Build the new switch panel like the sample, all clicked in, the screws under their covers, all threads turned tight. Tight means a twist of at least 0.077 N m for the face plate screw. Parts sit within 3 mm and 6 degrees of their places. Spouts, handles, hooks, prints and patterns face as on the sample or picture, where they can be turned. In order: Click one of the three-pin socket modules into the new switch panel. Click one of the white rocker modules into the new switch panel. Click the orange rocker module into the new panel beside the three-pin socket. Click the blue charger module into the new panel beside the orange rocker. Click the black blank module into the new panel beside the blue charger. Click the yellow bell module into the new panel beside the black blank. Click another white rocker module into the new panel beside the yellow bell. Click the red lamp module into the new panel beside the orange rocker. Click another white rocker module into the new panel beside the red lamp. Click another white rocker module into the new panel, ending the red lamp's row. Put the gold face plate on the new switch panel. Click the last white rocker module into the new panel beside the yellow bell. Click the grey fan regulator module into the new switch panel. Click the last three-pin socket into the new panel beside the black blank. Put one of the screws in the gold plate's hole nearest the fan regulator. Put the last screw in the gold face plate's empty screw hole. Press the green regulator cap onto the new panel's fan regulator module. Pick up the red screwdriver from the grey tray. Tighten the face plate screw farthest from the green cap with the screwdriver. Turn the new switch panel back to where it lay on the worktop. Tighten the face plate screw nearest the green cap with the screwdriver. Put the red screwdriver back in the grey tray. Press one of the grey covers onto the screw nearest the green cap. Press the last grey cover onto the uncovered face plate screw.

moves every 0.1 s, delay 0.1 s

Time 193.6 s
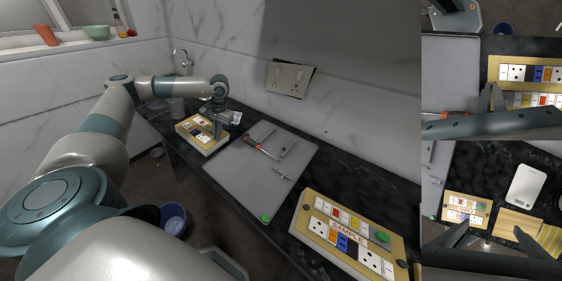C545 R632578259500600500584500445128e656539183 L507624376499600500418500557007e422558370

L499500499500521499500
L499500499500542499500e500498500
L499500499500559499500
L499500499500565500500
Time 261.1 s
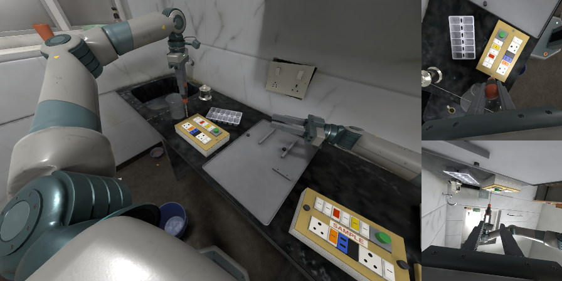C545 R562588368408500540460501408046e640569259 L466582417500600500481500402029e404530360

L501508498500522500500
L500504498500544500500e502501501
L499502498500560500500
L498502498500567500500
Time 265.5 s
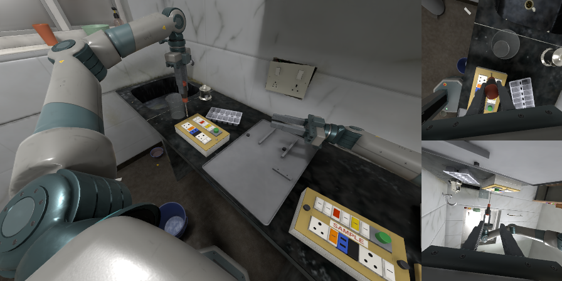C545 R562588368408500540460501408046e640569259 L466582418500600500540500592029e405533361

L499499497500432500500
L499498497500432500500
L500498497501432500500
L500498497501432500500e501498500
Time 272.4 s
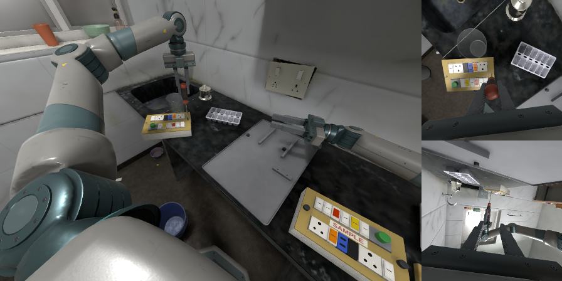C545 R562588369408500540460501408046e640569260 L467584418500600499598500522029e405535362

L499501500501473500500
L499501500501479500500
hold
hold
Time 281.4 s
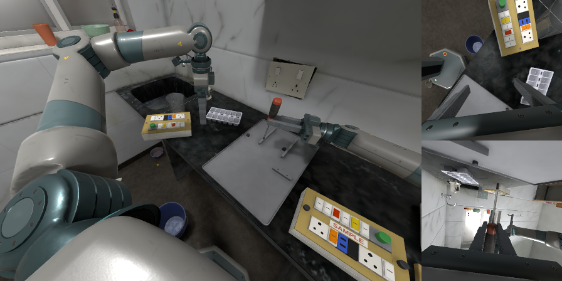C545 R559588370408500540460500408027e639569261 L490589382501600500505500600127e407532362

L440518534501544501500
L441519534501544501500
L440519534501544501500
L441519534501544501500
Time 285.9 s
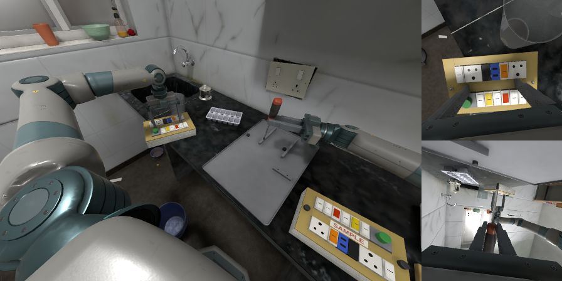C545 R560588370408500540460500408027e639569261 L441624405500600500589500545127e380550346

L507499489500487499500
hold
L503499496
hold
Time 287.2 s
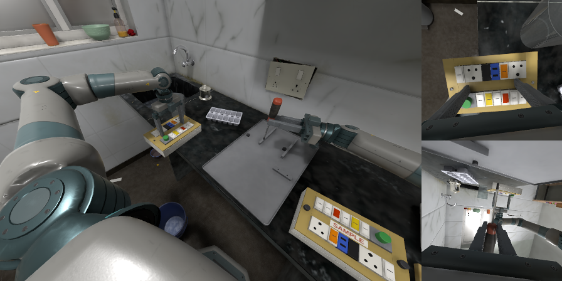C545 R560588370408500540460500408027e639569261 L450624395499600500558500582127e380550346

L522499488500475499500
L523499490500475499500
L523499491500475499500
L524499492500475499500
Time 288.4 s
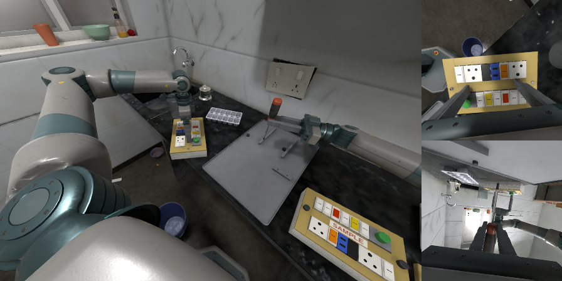C545 R560588370408500540460500408027e639569261 L471625390500600500479500598127e393547357

L523499505500475500500
L523499506500475500500
L522499508500475500500
L522499509500474499500
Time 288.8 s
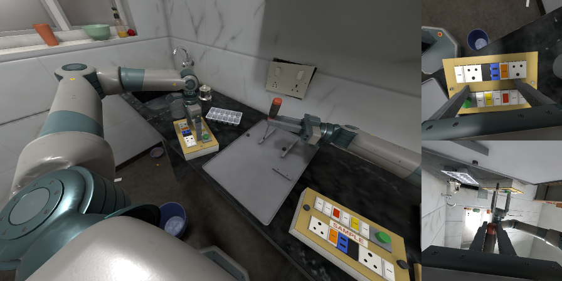C545 R560588370408500540460500408027e639569261 L478624391500600500456500590127e400547361

L521499511501474499500
L520499510501476499500
L514499508500483500500e518498508
L508499504500490500500e512496505
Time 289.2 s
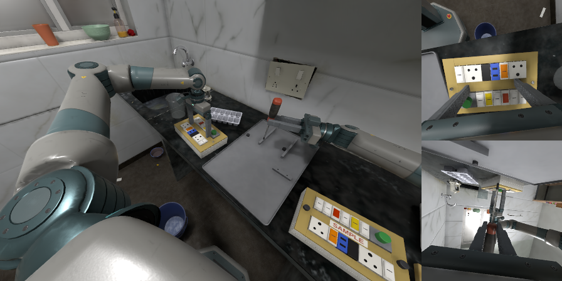C545 R559588370408500540460500408027e639569261 L485624395500600500431500572127e407546364

hold
hold
hold
hold
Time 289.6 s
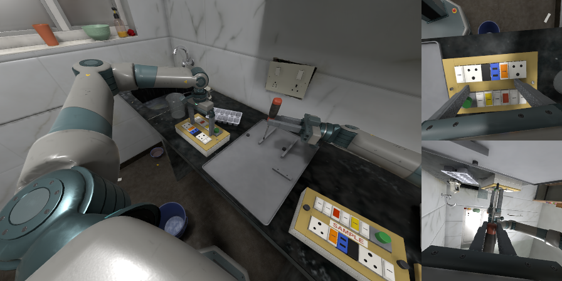C545 R559588370408500540460500408027e639569261 L487624396500600500426500567127e409545365

L500498499500502500500
L500495499500506500500
L500483499500506500500
L500467499501504500460
L500451498501499500460
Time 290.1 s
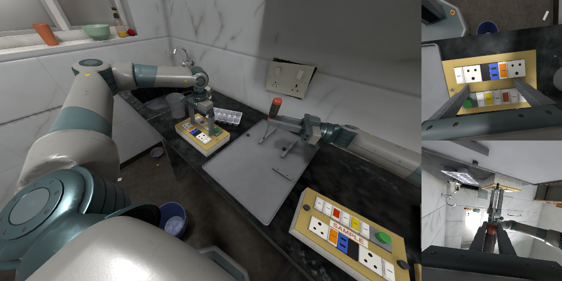C545 R559588370408500540460500408027e639569261 L487623396500600500429500571127e409545365

L501441497500495500460
L505437494500491500465
L512438488500490500500e512473501
L522445479500489500500
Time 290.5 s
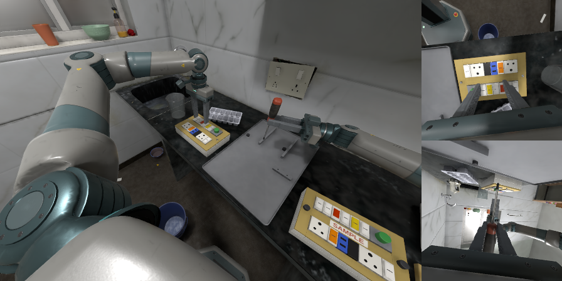C545 R559588370408500540460500408027e639569261 L488606396500600500426500568053e408539364

L532454470500489500500
L540465463500489500500
L544472459499489501500
L547477457499490500500e540477507
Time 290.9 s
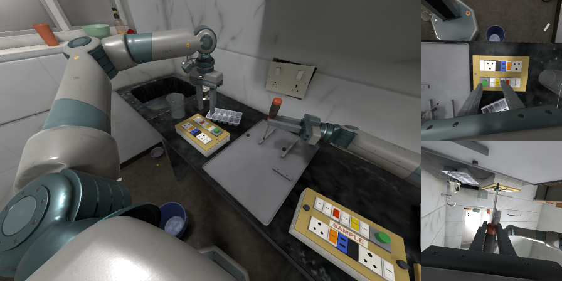C545 R559588370408500540460500408027e639569261 L497590388500600501418500558053e415531365

L548480456499490500500
L548481456500491500500
L547481457500491500500
L542483461500492500500
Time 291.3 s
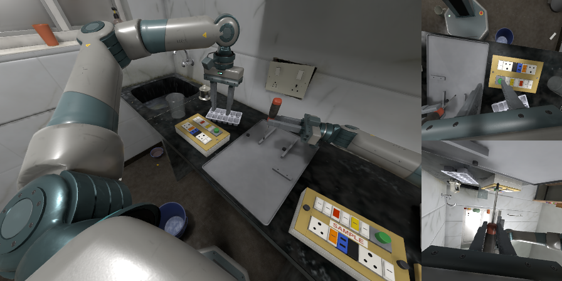C545 R559588370408500540460500408027e639569261 L512583374500600500412500548053e428523367

L534486468500493500500
L522491479
hold
L503498495499499499500
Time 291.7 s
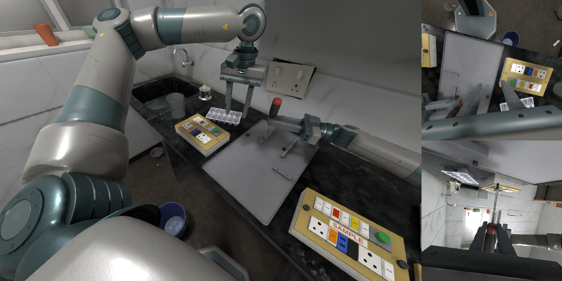C545 R559588370408500540460500408027e639569261 L524578363499600501409499540053e440517367

hold
L499499499
hold
hold
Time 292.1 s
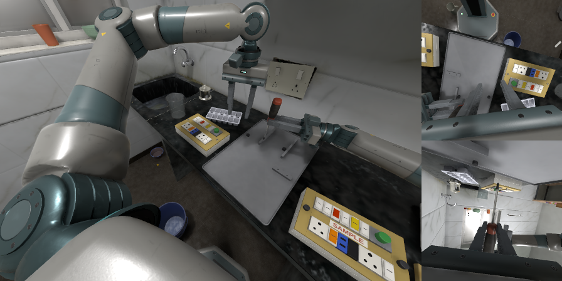C545 R559588370408500540460500408027e639569261 L525578362500600500408500540053e441517367

hold
L499500499
hold
hold
L500499499
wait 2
L515498493
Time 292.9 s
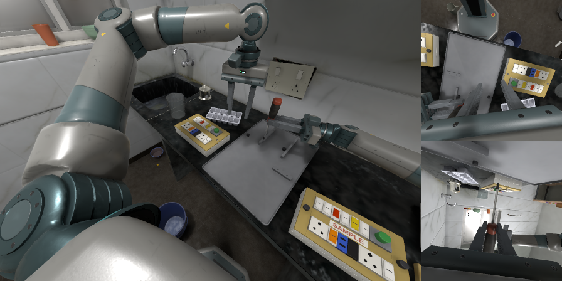C545 R559588370408500540460500408027e639569261 L525578362500600500408500540053e440517367

L530498486
L547497479e551489498
L557497476
L561497478501500500500
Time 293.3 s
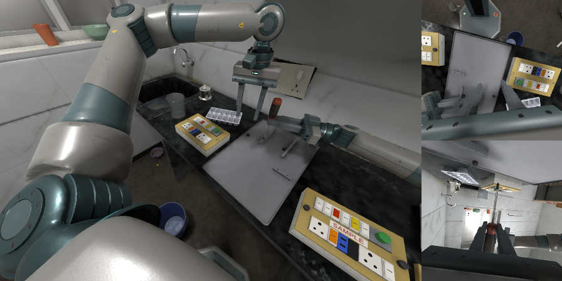C545 R559588370408500540460500408027e639569261 L535577358500600500408500540053e449516367

L558497485
L548498503
L536498520
L524499529
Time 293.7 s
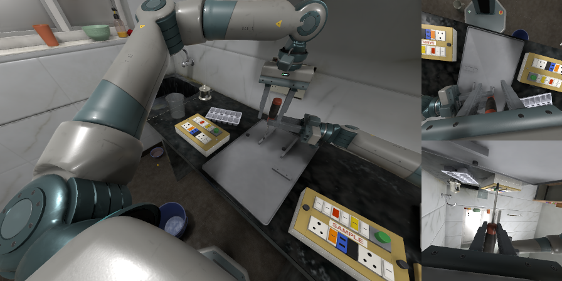C545 R559588370408500540460500408027e638569262 L554577356499600500408499540053e468513365

L516499531
L512499528
L510499525
L507499516
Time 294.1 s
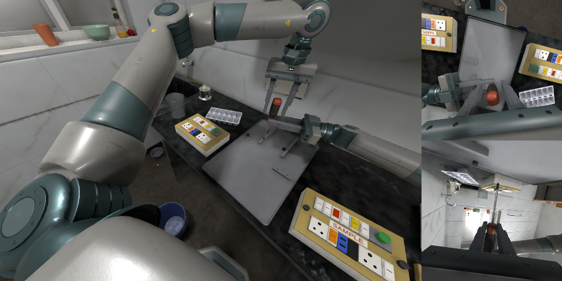C545 R559588370408500540460500408027e639569261 L560577365500600500408500540053e474515364

hold
hold
hold
L499499499500500500460
L499499499500500500460
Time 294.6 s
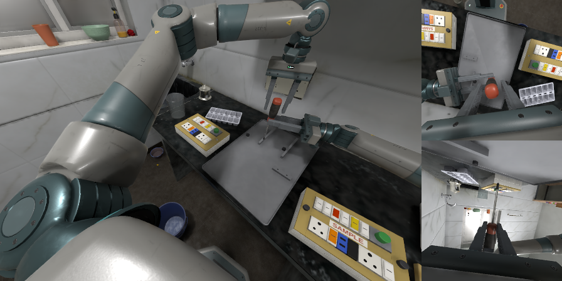C545 R559588370408500540460500408027e639569261 L561577369500600500408500540053e476516364

L499499499500500500460
L499499499500500500490
L499499499500500500490
L499499499500500500490
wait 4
R499498499500500500519
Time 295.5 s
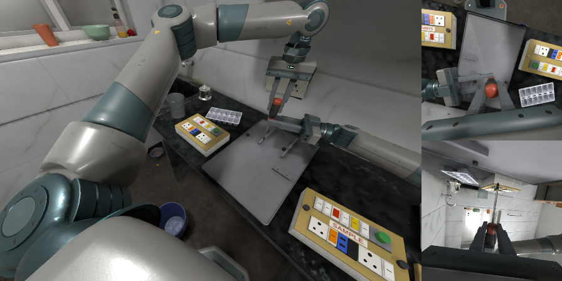C545 R559588370408500540460500408027e639569261 L561577369500600500408500540029e476516364

hold
hold
hold
R504499497
R513499493
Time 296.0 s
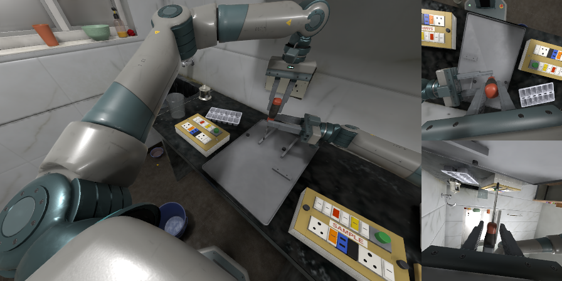C545 R559588370408500540460500408046e639569261 L561577369500600500408500540029e476516364

R516499492
R512499493
hold
hold
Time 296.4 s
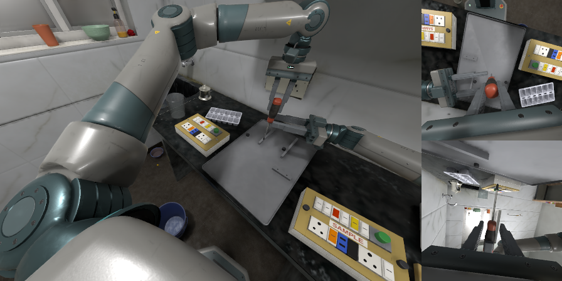C545 R563588368408500540460500408046e640569259 L561577369500600500408500540029e476516364

hold
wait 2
R498499499
R497500500
hold
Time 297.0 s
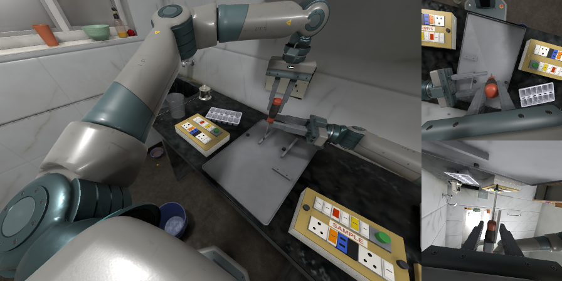C545 R564588368408500540460500408046e640569259 L561577369500600500408500540029e476516364

hold
hold
L487495500500492500500
L473491502500484500500
L456490504500475500500
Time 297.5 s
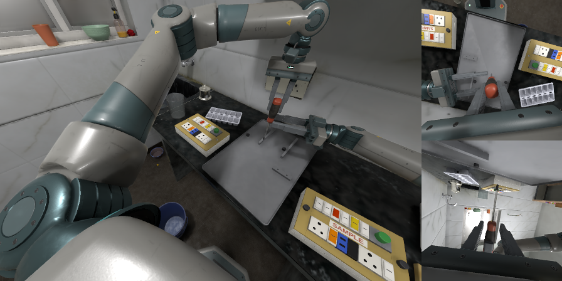C545 R563588368408500540460500408046e640569259 L561577369500600500408500538029e475516364

L445492505500469500500
L439495505500465500500e444493503
L438498505500464500500e442494501
L438498505499463500500
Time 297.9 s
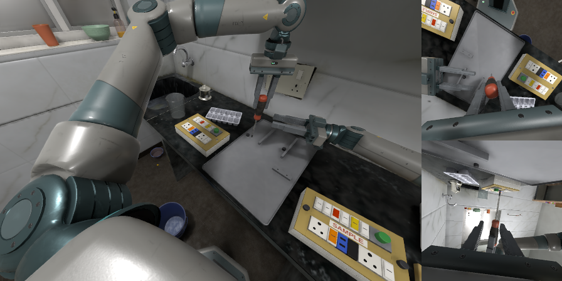C545 R563588368408500540460500408046e640569259 L545574371500600501400500507029e460513366

L438499505499463500500
L438499505499463501500
L439499505500464501500
L446499504500469501500
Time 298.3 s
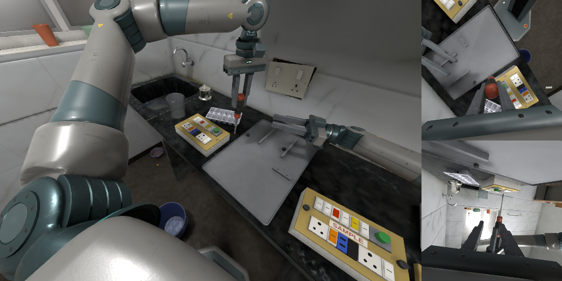C545 R563588368408500540460500408046e640569259 L524574373501600500407501464029e439512365

L456499503500474500500
L472499502500484500500
hold
L496499499500497501500
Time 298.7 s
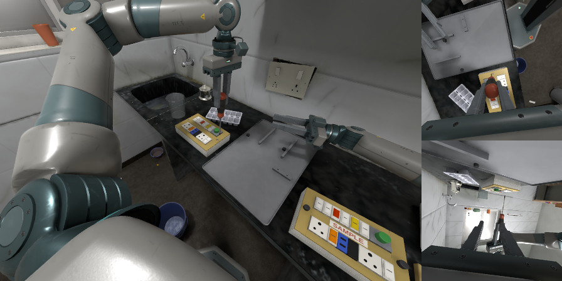C545 R563588368408500540460500408046e641569259 L509574375501600500422501437029e424514363

hold
hold
hold
hold
